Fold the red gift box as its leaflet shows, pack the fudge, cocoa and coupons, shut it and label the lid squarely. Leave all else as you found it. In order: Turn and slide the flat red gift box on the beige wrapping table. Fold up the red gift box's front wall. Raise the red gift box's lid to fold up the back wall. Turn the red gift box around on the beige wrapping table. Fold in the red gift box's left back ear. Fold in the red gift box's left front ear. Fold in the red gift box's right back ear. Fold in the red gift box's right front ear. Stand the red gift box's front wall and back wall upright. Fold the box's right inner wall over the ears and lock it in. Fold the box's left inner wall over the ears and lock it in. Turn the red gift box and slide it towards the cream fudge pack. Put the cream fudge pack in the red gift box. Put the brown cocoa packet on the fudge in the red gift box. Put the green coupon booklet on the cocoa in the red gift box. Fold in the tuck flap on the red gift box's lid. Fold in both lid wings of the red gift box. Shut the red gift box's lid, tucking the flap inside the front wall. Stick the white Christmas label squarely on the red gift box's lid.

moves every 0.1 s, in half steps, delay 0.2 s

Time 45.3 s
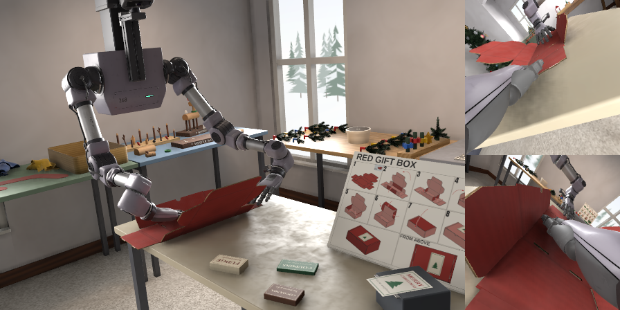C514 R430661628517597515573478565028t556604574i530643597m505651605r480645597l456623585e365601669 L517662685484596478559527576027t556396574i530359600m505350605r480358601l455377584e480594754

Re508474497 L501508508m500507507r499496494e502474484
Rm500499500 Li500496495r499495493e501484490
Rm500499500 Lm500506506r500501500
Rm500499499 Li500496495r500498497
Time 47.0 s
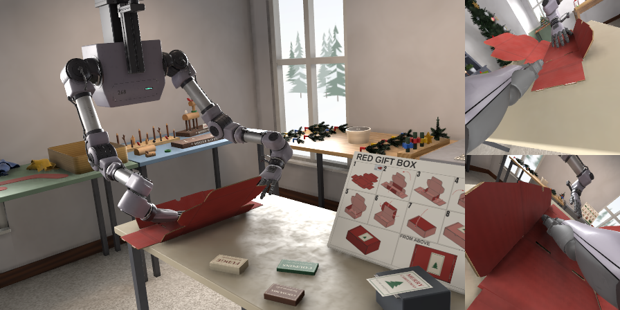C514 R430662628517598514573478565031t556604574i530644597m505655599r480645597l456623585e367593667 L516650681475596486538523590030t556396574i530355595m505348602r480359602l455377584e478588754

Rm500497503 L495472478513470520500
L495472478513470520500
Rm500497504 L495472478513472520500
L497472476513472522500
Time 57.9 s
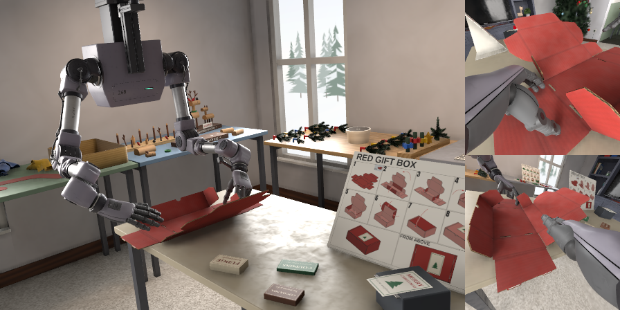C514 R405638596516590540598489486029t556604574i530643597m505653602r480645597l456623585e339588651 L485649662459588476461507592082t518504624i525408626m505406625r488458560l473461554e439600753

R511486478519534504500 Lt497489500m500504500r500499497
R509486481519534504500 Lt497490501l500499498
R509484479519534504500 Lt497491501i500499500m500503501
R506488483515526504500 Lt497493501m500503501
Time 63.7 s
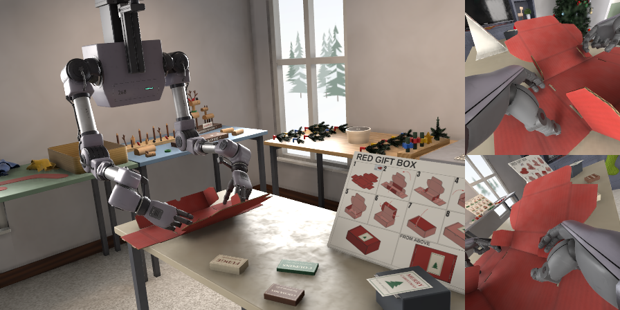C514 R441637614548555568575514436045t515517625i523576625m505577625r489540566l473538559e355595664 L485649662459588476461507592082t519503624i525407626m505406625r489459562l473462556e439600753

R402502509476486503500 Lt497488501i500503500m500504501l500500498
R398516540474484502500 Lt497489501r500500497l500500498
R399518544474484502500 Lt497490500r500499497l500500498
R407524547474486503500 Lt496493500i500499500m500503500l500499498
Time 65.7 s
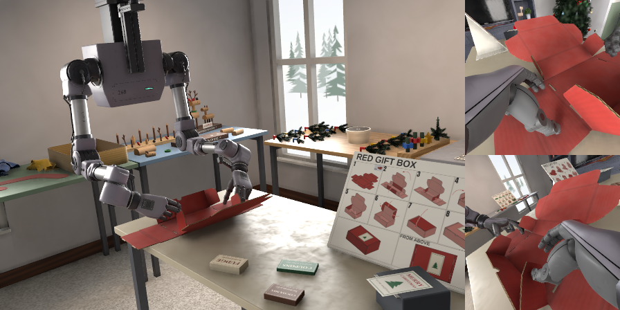C514 R433639636539557572588501452045t515517624i523576625m505577625r489540566l473538559e348600681 L485649662459588476460507592080t519502624i525409626m505406624r488459558l473461553e439600753

R482472458 Lt496497500r500501503l500501502
R464466428496500503500 Lt496496500l500501502
R442480431493502505500t499499500 Lt496493501i500501500m500503501r500500501l500500501
R423500450485504508500t499498500 L491498507t496493501r500499499l500500499
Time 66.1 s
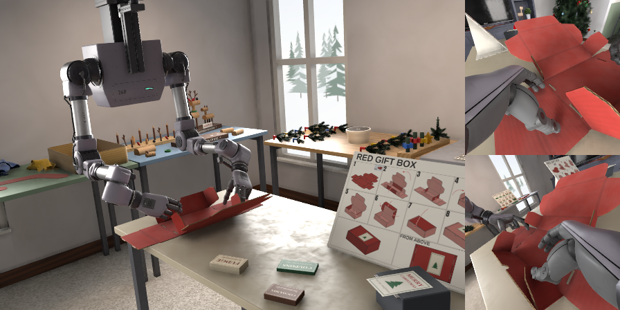C514 R430637635539558572588500452043t516519624i523576625m505577625r489540566l473538559e344599677 L485649662459588476461507592080t519502624i525408626m505406625r489459561l473462555e439600753

R417516465479504511500 L491476505t496494501i500500499m500501501
R441518484485504508500 L494472503t498498500i500499500
R479508495494502503500 L500484500t500504499i500497500m500498500r500501505l500500505
L504494499t500504499
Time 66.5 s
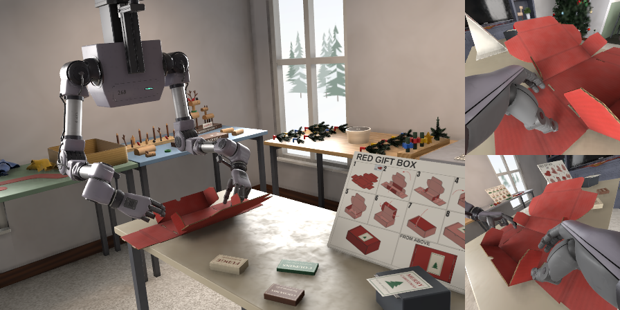C514 R414638625537568564586501450045t515517624i523576625m505577625r489540566l473538559e331597673 L483646662459588476460506592074t515497625i525408625m505408626r488459561l473462555e438600753

Lr500501504
Ll500500501
R500500500
hold
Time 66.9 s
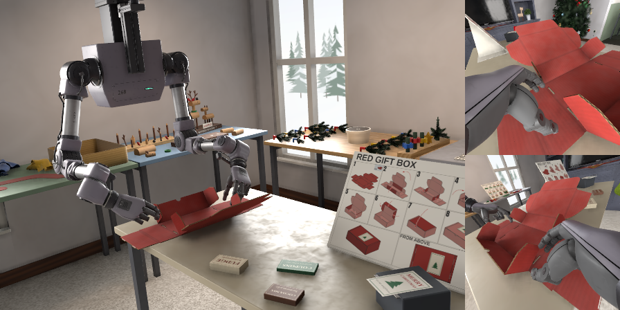C514 R414638625537569563586500449045t515517624i523576625m505577625r489540566l473538559e330597674 L484645662459588476460506592080t515501624i525406626m505406626r489460566l473462560e438600753

R504500497
hold
hold
hold
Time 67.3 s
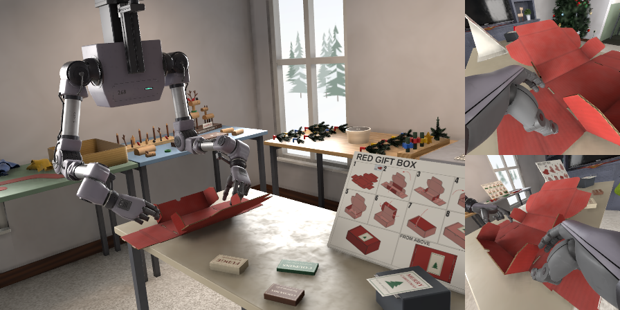C514 R414638625537569563586500449045t515517624i523576625m505577625r489540566l473538559e331597673 L484645662459588476460507592080t515501624i525406626m505406626r489460566l473462560e438600753

R510506486484504504500 L505496495499500510500t500497500i500502500m500502500
R521512475471510508500 L513492490501500520500t500493500i500505500m500506500
R530516470465512509500 L519490489501500524500t500490500i499508500m500509500
R528518470467512509500 L517490490501500524500t500489500i499510500m500510500
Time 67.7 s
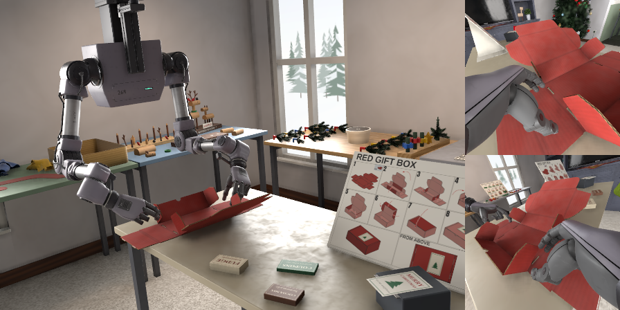C514 R415639622536574557585498448045t515517624i523576625m505577625r489540566l473538559e334598675 L484644662455586476460505592077t515499624i525407626m505407626r489460566l473462560e442600753

R519520473471510508500 L513490490501500524500t500489500i499511500m500511500
R513526480479508507500 L513490488501500524500t500496500i499509500m500505500
R509536489486504504500 L515490488501500524500t500497500i500504500m500505500
R506538497 L515490488501498524500
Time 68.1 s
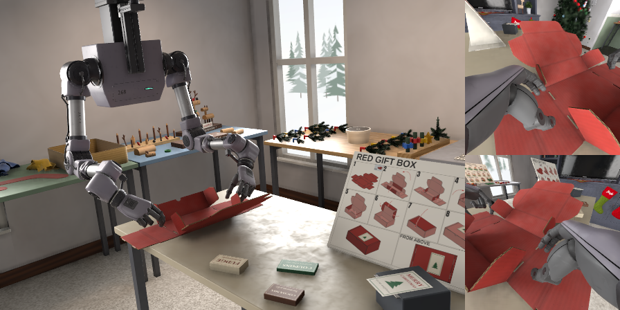C514 R420644616535586537581491442045t515517624i523576625m505577625r489540566l473538559e341600680 L487642659440577477460497592051t515486624i524420626m505420626r489460566l473462560e451598750

R500526500 L511490488501498524500t500490499i500505499m500506499r500500498l500500498
L502490484499498524500t500499500i500501500m500501500r500500501l500501500
Rt497501501 L482488468497496523500t500501500r500500501
Rt496502501m500500501 L459488453494492519500t500503500m500498500r500500501l500500501
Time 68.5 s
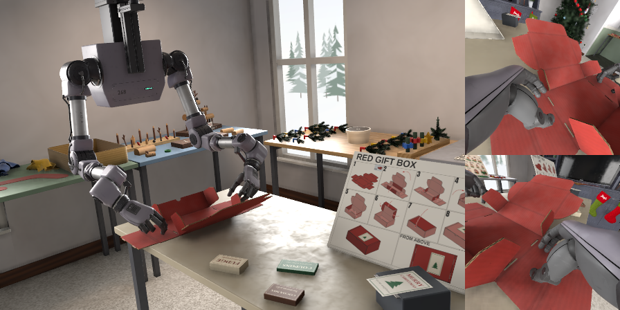C514 R421649614535588533581490442046t518516624i523576625m505577625r489540566l473538559e343600680 L488639656428565477461489591041t515481624i523425625m505425625r489460565l473462559e458596747

Rt495502501 L443502437494492513500t500501500
L446520433497494506500
Rt494502500 L463530438
Rt493502500m500499500 L482528458500500500500
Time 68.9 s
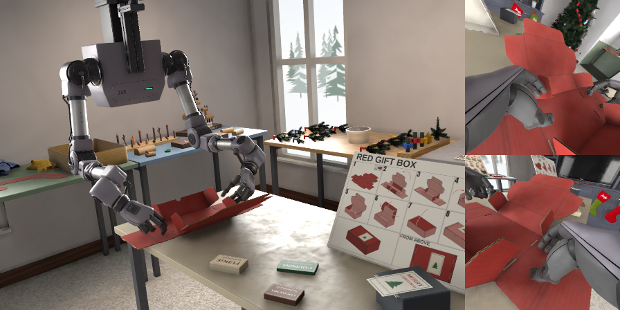C514 R421649614534588533581491442046t518516625i523576625m505577625r489540566l473538559e343600680 L479638645421555472458487590045t515483624i523424626m505423625r489460566l473462560e452595738

L503502495
Rt492503499 L520472528
L536462544502500498500
R499510506t492503499 L544468544502502498500
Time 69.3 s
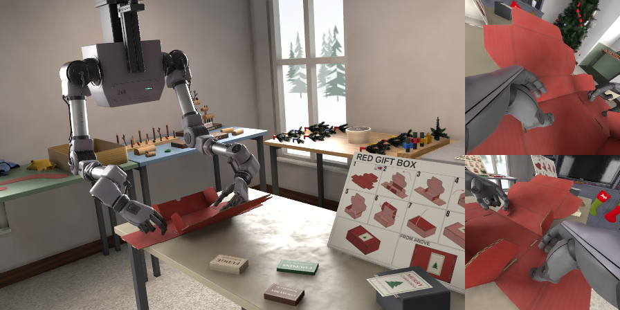C514 R421648614534588533581491441046t518516625i523576625m505577626r489540566l473538559e343600680 L477640639421554471458487590045t515483624i523423626m505424625r489460566l473462560e452594736

R499490504t492502499 L556476543501504496500
R500468502 L560484540503504494500
R500468500t498500500 L540490525
Rt504499501 L515496508
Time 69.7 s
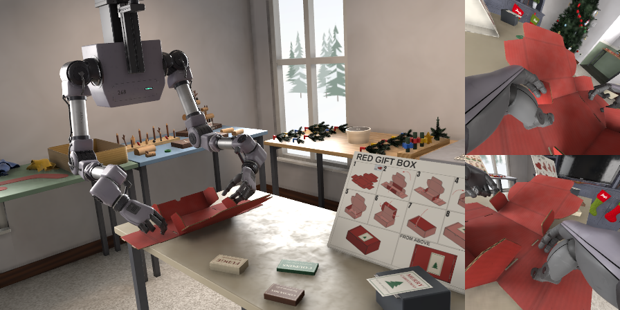C514 R421647615534588533581491441043t511518624i523576625m505577625r489540566l473538559e342600681 L487634649422557473459487590045t515483624i523423626m505423625r489460566l473462560e460594742

Rt505498501
hold
hold
Rt501500500
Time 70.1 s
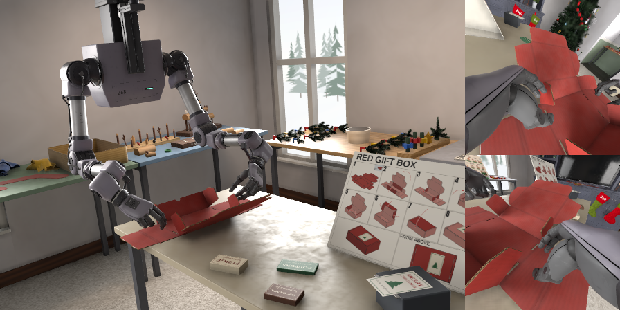C514 R420644615535588533581490442045t514517625i523576625m505576625r489540566l473538559e342600681 L490634651423558474459487590045t515483624i523423626m505423625r489460566l473462560e461594743

R498498502500498500500 L500500500498500502500
R485490510494486499500 L506492497491494509500
R470480520485472496500 L515482494482486519500
R461474523483466494500 L517476492477482523500
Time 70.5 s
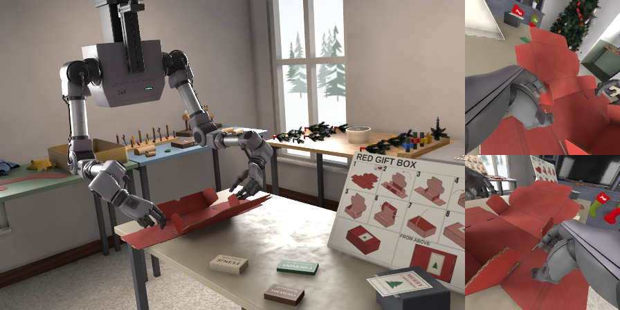C514 R420643615534588533581490443045t515517625i523576625m505577625r489540566l473538559e340600681 L491633651422557473459487590045t515483624i523423626m505423625r489460566l473462560e462594744

R459474524483466496500 L517476490477482523500
R459472522483464496500 L512480486479482523500
R461472521485464496500 L502486482481484521500
R461472521485464496500 L487494476482486517500
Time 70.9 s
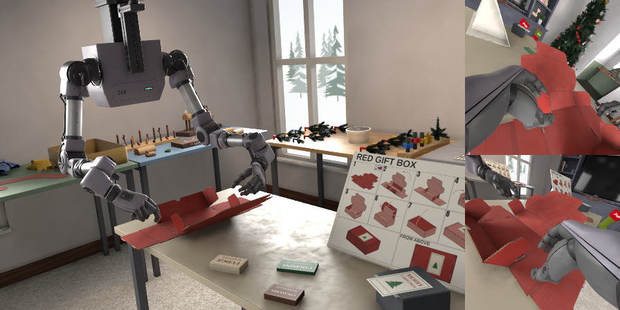C514 R412638620529591529592481466045t515517625i523576625m505576625r489540566l473538559e329598679 L494628648419538456450494586045t515483624i523423626m505423625r489460566l473462560e465593748

R461474523485464496500 L474500471486488514500
R459474524485464494500 L465504468488490514500
R459474522485466496500 L463506469491492511500
R459472522483464496500 L475504479495494507500
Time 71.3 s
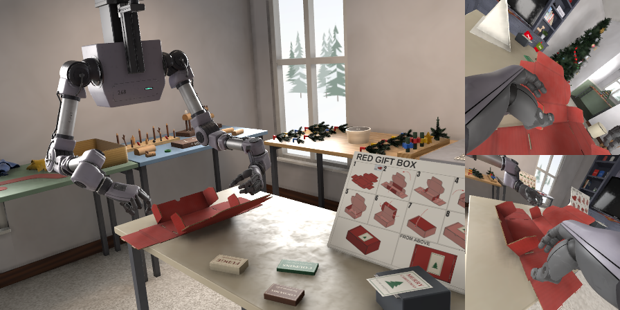C514 R404632625525594525597476494045t515517625i523576625m505576625r489540566l473538559e318594675 L491626642420522444442497582045t515483624i523423626m505423625r489460566l473462560e461594746

R461472521483464496500
R463474523485464496500
R461474525485466496500
R465478527485468496500
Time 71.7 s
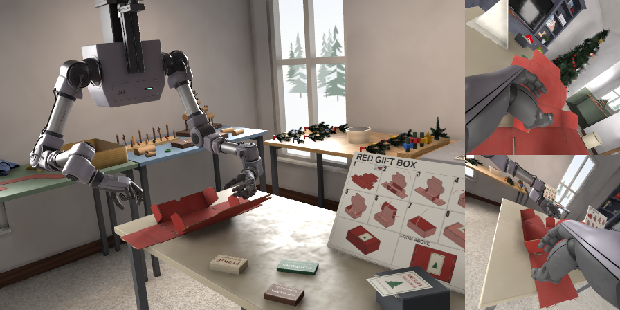C514 R395626629522596519594474522045t515517625i523576625m505576625r489540566l473538559e307588671 L487626639421517441440497580045t515483624i523423626m505423625r489460566l473462560e458595745

R474486532487470496500
R496502545492476497500
R516520556494486499500
R538538572498492498500
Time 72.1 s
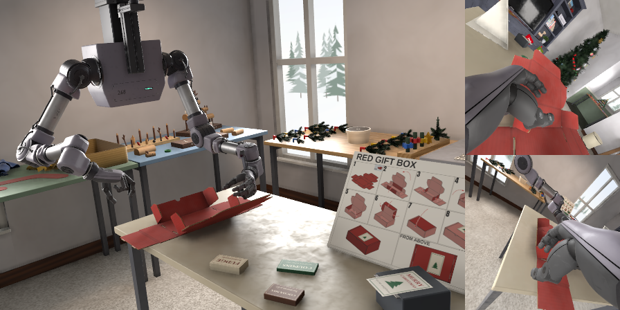C514 R388623635521597514585475546045t515517625i523576625m505576625r489540566l473538559e301584671 L487626638421517441440497580045t515483624i523423626m505423625r489460566l473462560e458595745

R551548576
R564552572500500500500
R571552561
R579552546
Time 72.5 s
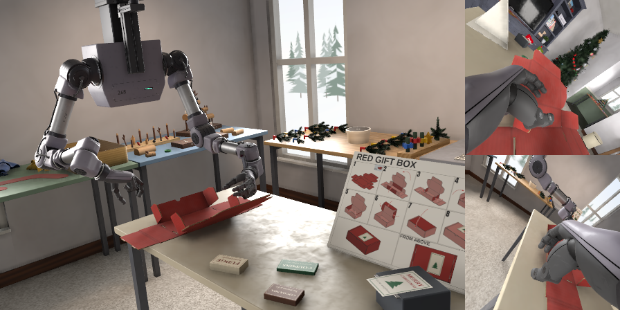C514 R397631650521597513583475551045t515517625i523576625m505576625r489540566l473538559e320597693 L487626639421517441440497580045t515483624i523423626m505423625r489460566l473462560e458595745

R583550533
R557530519
hold
R498500498 L496500499
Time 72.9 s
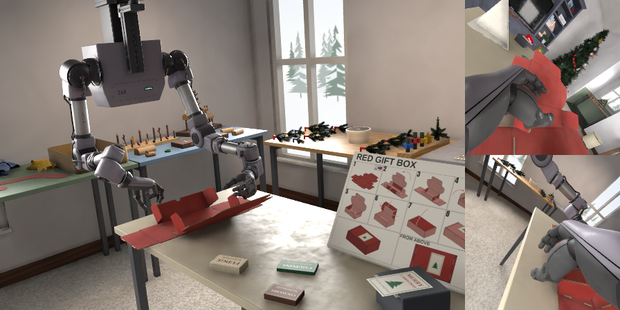C514 R414642659521597513583475550045t515517625i523576625m505576625r489540566l473538559e345600706 L487626639421517441440497580045t515483624i523423626m505423625r489460566l473462560e458595745

hold
R502500498 L502502500
R509500491 L502514498507500505500
R513500480500498500500 L499526496514500510500
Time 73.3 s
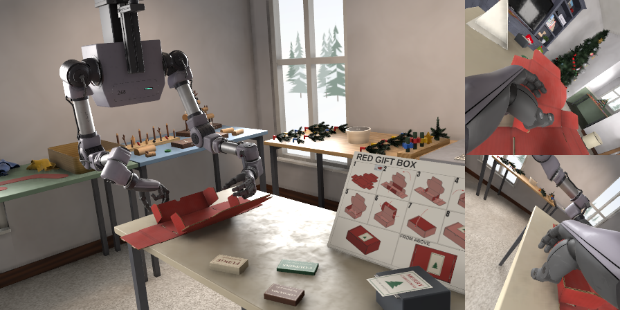C514 R414642659521597513583476550045t515517625i523576625m505576625r489540566l473538559e345600707 L487626638421517441440497580045t515483624i523423626m505423625r489460566l473462560e458595745

R515498478 L496524501511498509500
R513494480 L491512509506498503500
R510494486 L483502521502500500500
R510492486 L477496525
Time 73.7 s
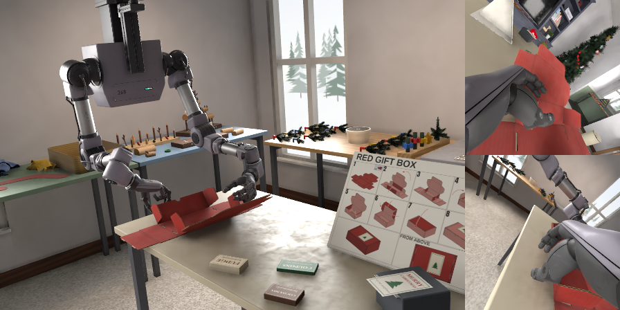C514 R417642655521597513582476551045t515517625i523576625m505576625r489540566l473538559e348601702 L486630638421517442439489579045t515483624i523423626m505423625r489460566l473462560e458595745

R512490484m500501500 L477496525498500498500
R514492484 L475498528496500499500
R512494484 L475502528
R512494484 L476506530498500498500m500501500
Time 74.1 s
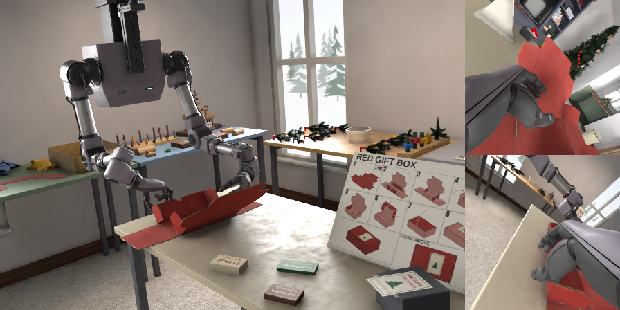C514 R419640652521597513582475551045t515517625i523576625m505577625r489540566l473538559e350601699 L482629643421518441439490579045t515483624i523423626m505422625r489460566l473462560e453598751

R512496484 L475508528
R512498486 L475512528498502500500
R511500488 L475518528498502500500m500501500
R507500491 L477522527498502498500
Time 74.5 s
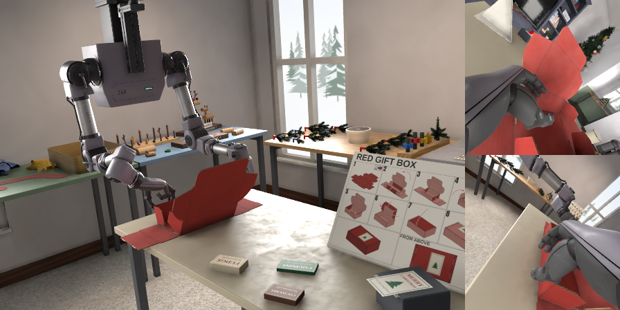C514 R422639649521597513582475551045t515517625i523576625m505577625r489540566l473538559e352601695 L477630649421518441439493579045t515483624i523423626m505423625r489460566l473462560e448599757

R505500493 L479522527498506498500
R503500495 L485522522495512497500
L492520515489514491500m500497501
R496498501 L497518508482510488500
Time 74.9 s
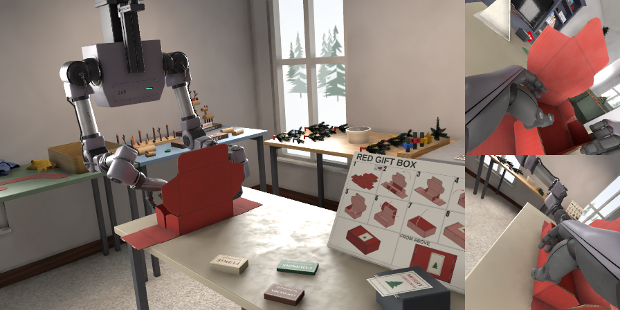C514 R423639647521597513582475551045t515517625i523576625m505577625r489540566l473538559e353601693 L472633654420518443442497581044t515483624i523423626m505426625r489460566l473462560e447600761

R462492517 L497516506487506492500
R432484531m500500499 Lm500499500
R443488526
Rm500499500 L498508502t498500500m500499500
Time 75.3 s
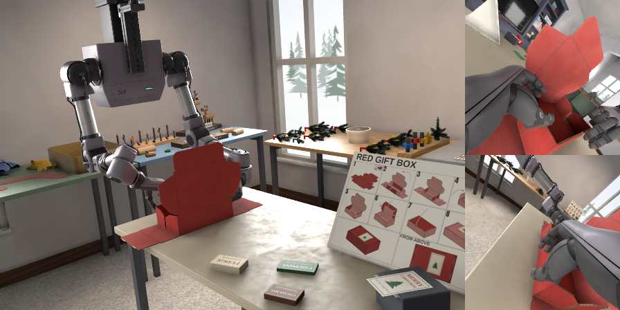C514 R421638648521597513582475551045t515517625i523576625m505577625r489540566l473538559e350601695 L472634656418518446447510584045t516483624i523423626m505423626r489460566l473462560e451599760

Rm500500501 Lt497501500
hold
Lt497501500
R492500497t500499500i500502500m500501500 Lm500501500
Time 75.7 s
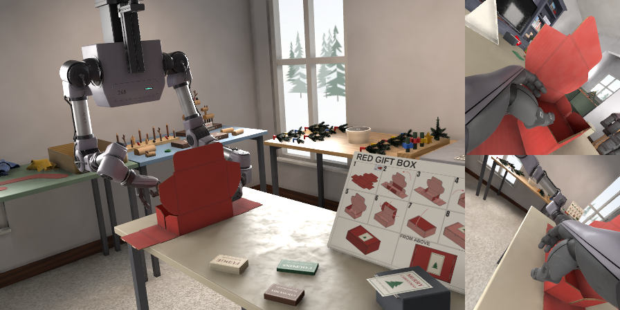C514 R414636651521597513582475551045t515517625i523576625m505577625r489540566l473538559e343601697 L472634656418518446447510584045t516483624i523423626m505422626r489460566l473462560e451599760

R463498477t500498500
R429496453m500501500 Lt497502500
R419492436500504500500 Lt497502500
R428490431502508498500 Lt496502500
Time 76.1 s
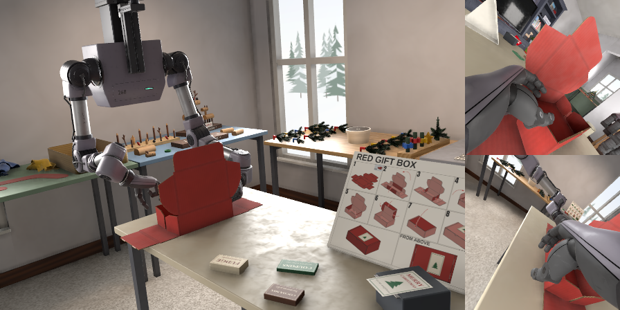C514 R409636648521597513582476551047t515516625i523578625m505578626r489540566l473538559e332600690 L472634656418518446447510584044t516483624i523423626m505423626r489460566l473462560e451599760

R447490422503514494500
R464490414505520489500
R481488404504526487500
R495490402504530487500
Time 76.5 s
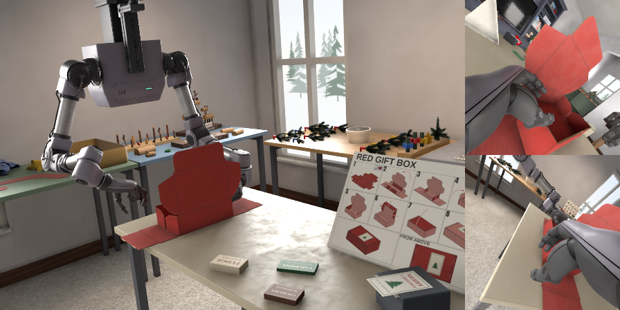C514 R396634633524596513585472544048t515515625i523578625m505578626r489540566l473538559e312591673 L472634656418518446447510584045t515483624i523423626m505423625r489460566l473462560e451599760

R509498402504532487500
R519508405504532487500
R530520411503530490500
R535526419501528492500 Lm500500499
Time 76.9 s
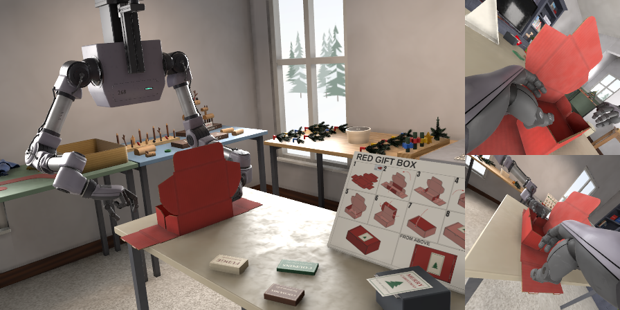C514 R396632611536593510590463524048t515515625i523578625m505578626r489540566l473538559e312587662 L472634656418518446447510584045t515483624i523423626m505423625r489460566l473462560e451599760

R527518448499518494500
R510508485 Lt496502500m500499500
hold
R499502504
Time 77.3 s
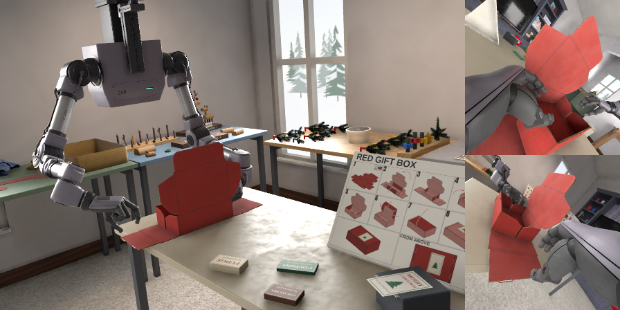C514 R402636597542590505590457509048t515515625i523578625m505578626r489540566l473538559e320589658 L472634656418518446447510584044t515483624i523423626m505424624r489460566l473462560e451599760

hold
Lt497503500
hold
R498502502 Lt497503500
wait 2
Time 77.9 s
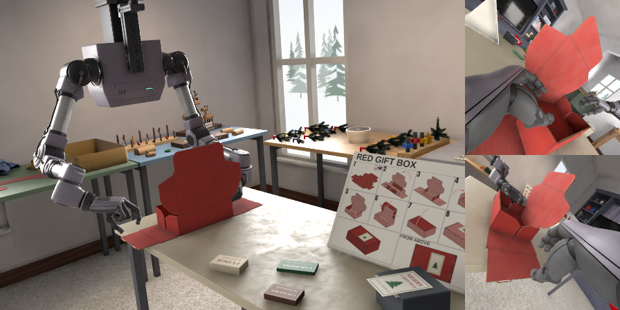C514 R402636597542591504590458509048t515515625i523578625m505578626r489540566l473538559e320589659 L472634656418518446447510584044t515483625i523423626m505423625r489460566l473462560e451599760

R498500502 Lt497504500
hold
R494520499501496496500
R485554494502488488500
R481574493504482481500 Lm500499501
R483570496504478481500
R497550505504476483500
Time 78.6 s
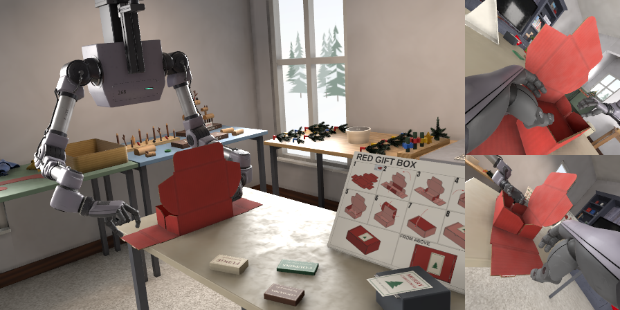C514 R400644597547588508587452514048t515515625i523578625m505578626r489540566l473538559e325588654 L472634656418518446447509584045t515483625i523423626m505423625r489460566l473462560e451599760

R510534515504476485500 Lt497503499
R522518525503478492500
R529510532501480496500
R528506530499484506500
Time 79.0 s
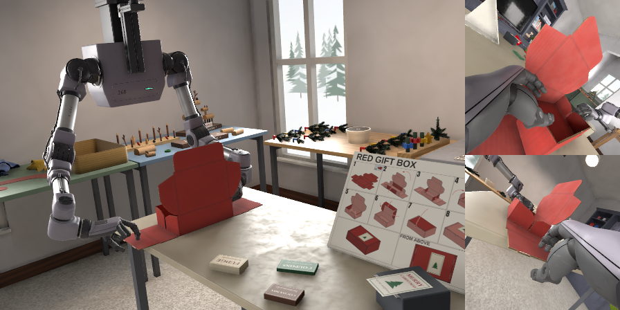C514 R401653599556581519577441526048t515515625i523578625m505578626r489540566l473538559e339584644 L472634656418518446447509584045t515483624i523423626m505423626r489460566l473462560e451599760

R521502523494490517500 Lm500500499
R510500517490494528500
R503496510486498532500
R503494508484500532500 Lm500499500
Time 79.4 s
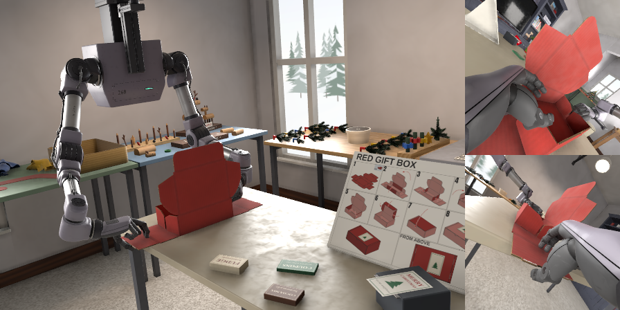C514 R406654604548585522577447536049t515515625i523578625m505578625r489540566l473538559e341588649 L472634656418518446447509584045t515483624i523423626m505424625r489460566l473462560e451599760

R503496508484500534500t501501500 Lt496503501
R503496508484500534500
R505496509485500536500t501502499
R505498509485502536500t500503500 Lm500498501
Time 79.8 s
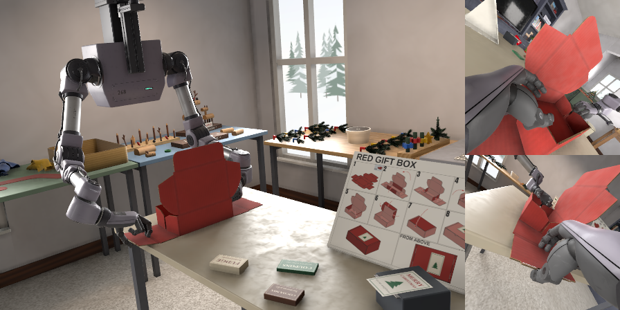C514 R406651604526596512586471541050t515514625i523578625m505579625r489540566l473538559e341592656 L472634655417518446447509584045t515484624i523423626m505424625r489460566l473462560e451599760

R507500509485502536500t500502500m500500501
R506500511485500536500t500506500i500497500m500498501r500500499 Lt497502500
R508500511485500536500t500509500i500496500r500500497l500500498
R510500511485502538500t500509499m500497500 Lt497502499
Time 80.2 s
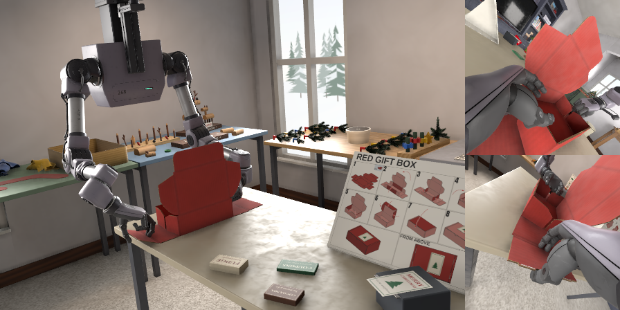C514 R407649605503600500591497542051t515513624i523578625m505579624r489540566l473538559e349595663 L472634655418518446447509584046t515484625i523423626m505423625r489460566l473462560e451599760

R510500511485502538500t500509499r500500497l500500497 Lm500499500
R512500513485500536500t500509499i500497500m500497500r500500497 Lt496502499
R512498515485500536500t500505500i500498500m500498500l500500498
R510496513t500502500i500499500m500499500r500500497l500500498
